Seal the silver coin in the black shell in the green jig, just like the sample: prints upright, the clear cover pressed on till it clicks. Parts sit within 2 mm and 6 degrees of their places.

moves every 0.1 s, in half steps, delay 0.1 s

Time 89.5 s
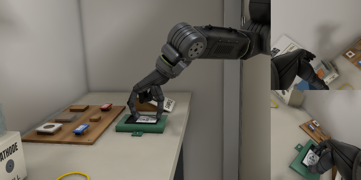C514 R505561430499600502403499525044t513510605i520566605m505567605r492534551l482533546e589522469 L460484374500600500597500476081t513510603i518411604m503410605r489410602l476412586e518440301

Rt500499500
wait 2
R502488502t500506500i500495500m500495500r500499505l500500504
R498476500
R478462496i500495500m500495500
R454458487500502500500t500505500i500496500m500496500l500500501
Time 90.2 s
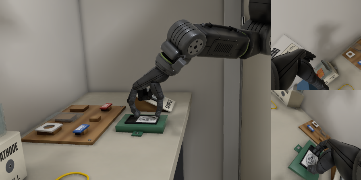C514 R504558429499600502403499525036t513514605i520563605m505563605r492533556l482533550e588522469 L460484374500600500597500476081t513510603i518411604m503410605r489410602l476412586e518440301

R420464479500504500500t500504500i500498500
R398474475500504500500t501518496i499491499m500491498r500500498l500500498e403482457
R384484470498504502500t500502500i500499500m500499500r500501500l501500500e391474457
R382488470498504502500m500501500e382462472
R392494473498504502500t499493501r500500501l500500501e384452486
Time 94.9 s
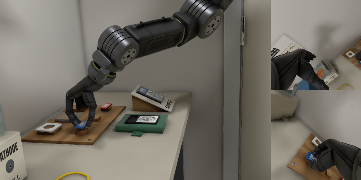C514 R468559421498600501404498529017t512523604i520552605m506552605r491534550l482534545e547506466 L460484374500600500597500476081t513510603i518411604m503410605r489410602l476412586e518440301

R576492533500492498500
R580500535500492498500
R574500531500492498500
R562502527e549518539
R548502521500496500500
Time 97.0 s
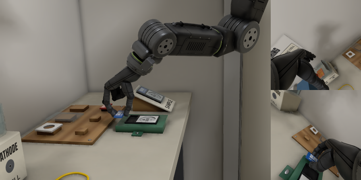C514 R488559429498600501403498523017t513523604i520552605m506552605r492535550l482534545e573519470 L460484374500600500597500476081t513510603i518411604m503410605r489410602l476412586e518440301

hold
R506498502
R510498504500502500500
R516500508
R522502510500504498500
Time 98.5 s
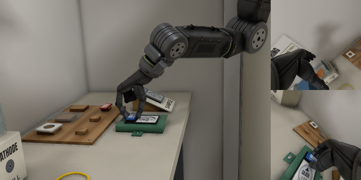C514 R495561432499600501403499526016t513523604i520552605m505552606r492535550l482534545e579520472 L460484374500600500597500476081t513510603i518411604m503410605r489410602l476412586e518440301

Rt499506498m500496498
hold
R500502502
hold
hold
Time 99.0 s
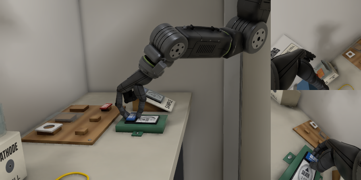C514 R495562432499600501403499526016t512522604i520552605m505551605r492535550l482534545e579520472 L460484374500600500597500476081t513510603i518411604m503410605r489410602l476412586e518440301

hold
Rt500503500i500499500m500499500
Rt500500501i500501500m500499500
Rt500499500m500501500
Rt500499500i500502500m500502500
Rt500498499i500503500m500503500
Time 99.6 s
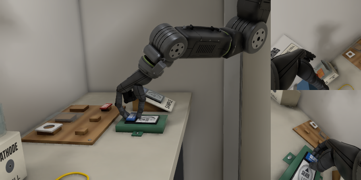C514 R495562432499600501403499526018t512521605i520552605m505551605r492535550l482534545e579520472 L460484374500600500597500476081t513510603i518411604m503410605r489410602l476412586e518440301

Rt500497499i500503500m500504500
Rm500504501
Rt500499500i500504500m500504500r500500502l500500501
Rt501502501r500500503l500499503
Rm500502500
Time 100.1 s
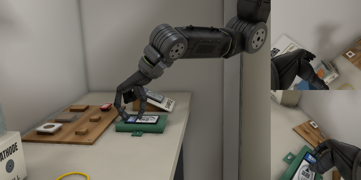C514 R495562432499600501403499526026t512518604i520557605m505557605r492535550l482534546e579520472 L460484374500600500597500476081t513510603i518411604m503410605r489410602l476412586e518440301

Rr500500503l500499503
hold
hold
R502490502t500495500i500505500m500506500r500500501l501500501
R498478502t500488499i500511500m500512500
R482468508t500482499i500516500m500516500r500499501
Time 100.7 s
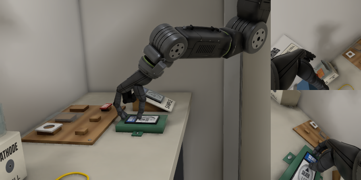C514 R495561432499600501403499526027t512519605i520559605m505559605r492535554l482533549e579520472 L460484374500600500597500476081t513510603i518411604m503410605r489410602l476412586e518440301

R460462513498502500500t500482500i500518500m500518500
R430468521t500482500i500518500m500518500
R406476529t500485499i499515499m500516500
R392486533500502502500
R388492535
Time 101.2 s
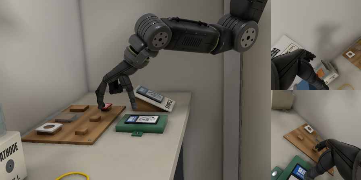C514 R484555435500600500404500527079t512493604i520586605m505585605r492534555l482533550e571518471 L460484374500600500597500476081t513510603i518411604m503410605r489410602l476412586e518440301

R390494533500504502500
R394494533
R404496529
R416502527500502502500
R436510521e442458485
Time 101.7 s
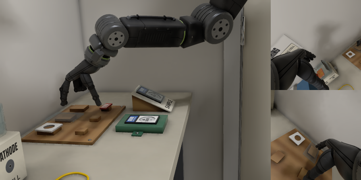C514 R458554443500600500404500529080t512489603i519589604m505589605r492534555l482533550e549507466 L460484374500600500597500476081t513510603i518411604m503410605r489410602l476412586e518440301

R454516515e452462493
R474518510e468472500
R490518506e480482502
R500512504
hold
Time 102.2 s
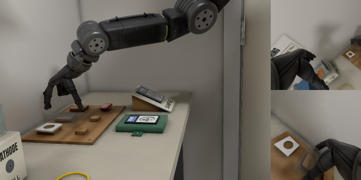C514 R450558445499600500404499529080t512489603i519589604m505589605r492534555l482533550e543502466 L460484374500600500597500476081t513510603i518411604m503410605r489410602l476412586e518440301

hold
R502498502
hold
R502500502
R502508502
R502516502500500502500e492494498
R502522502e490490498
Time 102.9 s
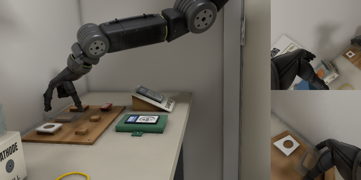C514 R450559445499600500404499529080t512489603i519589604m505589605r492534555l482533550e543502466 L460484374500600500597500476081t513510603i518411604m503410605r489410602l476412586e518440301

R502522502e490490498
R502518502
R502512502
hold
hold
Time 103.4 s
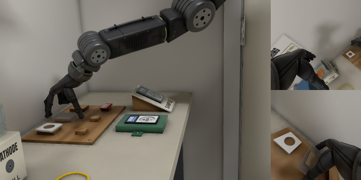C514 R450564446499600500404499529080t512489603i519589604m505589605r492534555l482533550e541500466 L460484374500600500597500476081t513510603i518411604m503410605r489410602l476412586e518440301

hold
Rt500503501i500497501m500497500
Rt500505501i500495501m500495500
Rm500495500
Rt500499500i501501500m500495500
Rt501506502i500499501m500499501
Rt501512503i500496502m500497501r500500499l500500499
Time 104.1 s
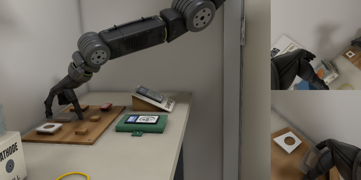C514 R449564446498600500404498529080t512490603i520587605m505585605r492534555l482533550e541500465 L460484374500600500597500476081t513510603i518411604m503410605r489410602l476412586e518440301

Rt500518504i500492502m500495501r500500497l500500498
Rt500515503
Rm500493500l501500498
Rr500500498l501500498
Rr500500498
hold
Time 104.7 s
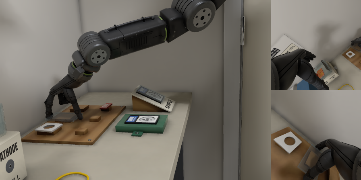C514 R450564446499600500404499529080t512492604i520586605m505585605r492534552l483533547e541500465 L460484374500600500597500476081t513510603i518411604m503410605r489410602l476412586e518440301

Rr500500498l500500498
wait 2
R504492500r500501498l500501499
R506482500
R514468498
R526460496500498500500
R552462487r499501499l500501499
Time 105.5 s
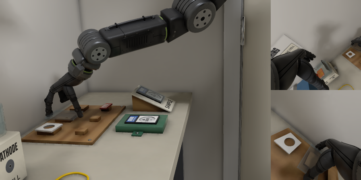C514 R450561445498600500404498529080t512493604i520586605m505586605r492535548l482534544e543502468 L460484374500600500597500476081t513510603i518411604m503410605r489410602l476412586e518440301

R578470481500498500500
R600482473500498500500e566542537
R610492471500496500500
R614498470
R614500470500494498500
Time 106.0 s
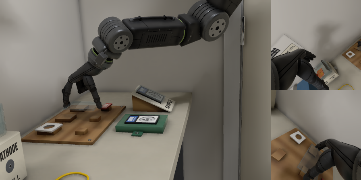C514 R468556440498600500404497527080t512493604i520586605m505586605r491535547l482535543e558511476 L460484374500600500597500476081t513510603i518411604m503410605r489410602l476412586e518440301

R614500468
R612502469500496498500
R606504471500496498500e564520515
R596508473e556516513
R578514479e546512509
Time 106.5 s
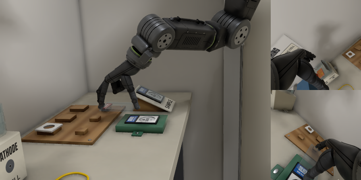C514 R492556434498600501403498524080t512493604i520586605m505586605r491535547l482535543e573517480 L460484374500600500597500476081t513510603i518411604m503410605r489410602l476412586e518440301

R560520485e538510503
R538522491
R520520496
R508514500
hold
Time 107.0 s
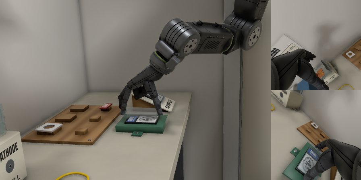C514 R502560431499600501403498524080t512493604i520586605m505586605r491535547l482535543e579518480 L460484374500600500597500476081t513510603i518411604m503410605r489410602l476412586e518440301

hold
hold
R502502500498500500500
R502506500
R502510502498500502500
R502510502498500502500
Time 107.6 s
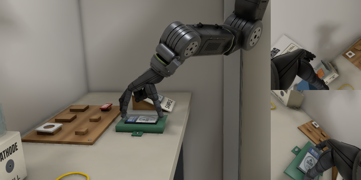C514 R502561431499600500403499524080t512493604i520586605m505586605r491535547l482535543e579518480 L460484374500600500597500476081t513510603i518411604m503410605r489410602l476412586e518440301

R502508502
hold
hold
hold
Rt500507502i499497501m500497501
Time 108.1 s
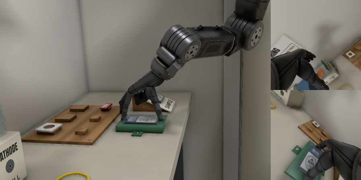C514 R502563431498600499403498524080t512493604i520586605m505586605r491535547l482535543e580518480 L460484374500600500597500476081t513510603i518411604m503410605r489410602l476412586e518440301

Rt501500500i500499500m500499500
Rt500499500i500501500m500501500
Rt500499500i500501500m500502500
Rt500499499i500502499m500503500
Rt500499500
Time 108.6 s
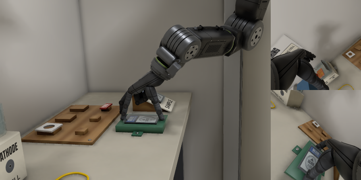C514 R502563431498600499403498524080t512490603i520588605m505587605r491535547l482535543e580518480 L460484374500600500597500476081t513510603i518411604m503410605r489410602l476412586e518440301

Rt500498500m500502500
Ri501503499
Rm500501500
Rm500501500
R502496502
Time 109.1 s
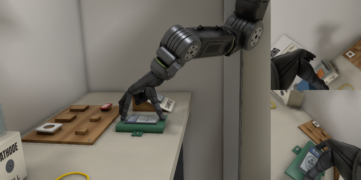C514 R502563431498600499403498524080t512488603i521588605m505589605r491535547l482535543e580518480 L460484374500600500597500476081t513510603i518411604m503410605r489410602l476412586e518440301

R502490502
R502484502r500500501l500500501
R502482500502500500500i499500500r500500503
R502486500t500501501r500499503l500498505
Rr500499506l500499503
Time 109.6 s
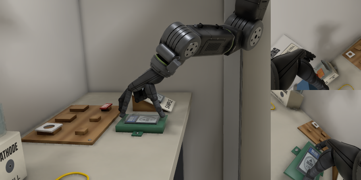C514 R502560431498600500403498524080t512489603i520589604m505590605r491535549l482535544e579518480 L460484374500600500597500476081t513510603i518411604m503410605r489410602l476412586e518440301

Rr500499504
Rr500500503l500500501
Rr500500502l500500501
hold
Rt500510501i500495501m500494500r500500502l501499503
Rt500514501i500489501m500489500
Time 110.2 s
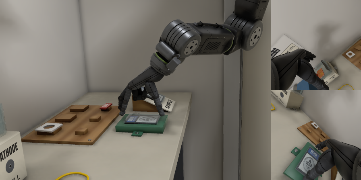C514 R502560431498600500403498524080t513491604i520588605m505589605r491534555l481533548e579518480 L460484374500600500597500476081t513510603i518411604m503410605r489410602l476412586e518440301

Rt500508501i500488501m500488500
Rt500505500i500492499m500490500
Rt500503500i500500499m500495500
Rt500501500m501500500
Rt500511500i500496500m500495499r500500499l500500499
Rt500501500i500498500m500499500l501500500
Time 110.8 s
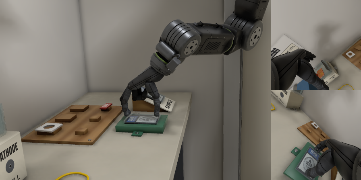C514 R502560431498600500403498524062t513503605i520577605m505576605r491534556l482533550e579518480 L460484374500600500597500476081t513510603i518411604m503410605r489410602l476412586e518440301

Rt500507500i500497500m500496500l500500499
Rt500496500i500501500m500501501l501500500
Rm500501500
Rl500500501
R502502502
R502506502
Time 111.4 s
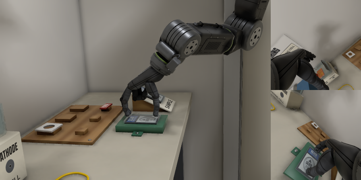C514 R502560431498600500403498524058t513504605i520575605m505575605r491534555l482533550e579518480 L460484374500600500597500476081t513510603i518411604m503410605r489410602l476412586e518440301

R502510502
R504512502
R504514502
R504518502
R504520502
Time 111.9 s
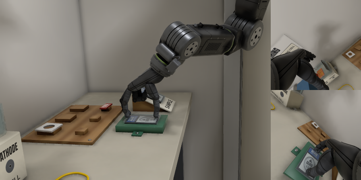C514 R502561431498600500403498524058t512504605i520575605m505575605r491534555l482533550e579518480 L460484374500600500597500476081t513510603i518411604m503410605r489410602l476412586e518440301

R504522502
hold
hold
Rt502501500m501500501
Ri500499500
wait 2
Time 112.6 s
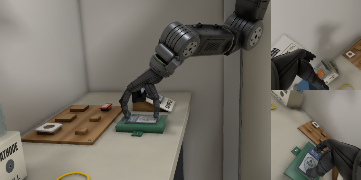C514 R502561431499600500403499524059t512503604i520575605m505574605r491534555l482533550e579518479 L461484374500600500597500476081t513510603i518411604m503410605r489410602l476412586e518440301

R506512502m501501502
R506500502502500502500t502502501i501499500
R502476504502500504500t502502501
R492452506502500508500t502501501
R470426510502500512500t501500500i500501500e498504480
R450418513504500514500t499499500m499499499e488504466
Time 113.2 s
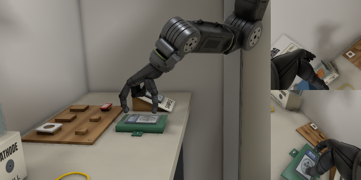C514 R501556431496600501403496524057t514505605i521574605m506576607r491534555l482533550e579518480 L460484374500600500597500476081t513510603i518411604m503410605r489410602l476412586e518440301

R432424517504500514500e470500470
R424436521504500514500e450490487
R428452519502500510500e442482505
R440462517502500508500e448480507
R458474513502500506500
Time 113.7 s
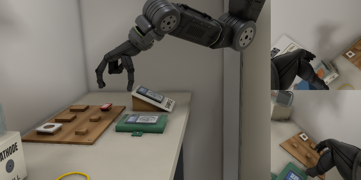C514 R484541435487599503404487523058t513504605i520575605m505575606r491534555l482533550e570517476 L460484374500600500597500476081t513510603i518411604m503410605r489410602l476412586e518440301

R474482510
R488490504
hold
hold
hold
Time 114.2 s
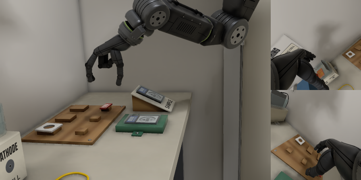C514 R480539436485599504404485523058t513504605i520575605m505575606r491534555l482533550e567515476 L460484374500600500597500476081t513510603i518411604m503410605r489410602l476412586e518440301

hold
R502498502
hold
hold
hold
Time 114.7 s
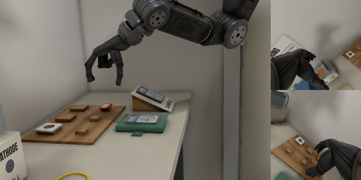C514 R480539436485599504404485523058t513504605i520575605m505575606r491534555l482533550e567515476 L460484374500600500597500476081t513510603i518411604m503410605r489410602l476412586e518440301

hold
hold
hold
hold
hold
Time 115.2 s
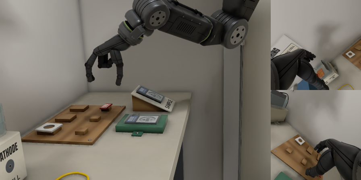C514 R480539436485599504404485523058t513504605i520575605m505575606r491534555l482533550e567515476 L460484374500600500597500476081t513510603i518411604m503410605r489410602l476412586e518440301

done
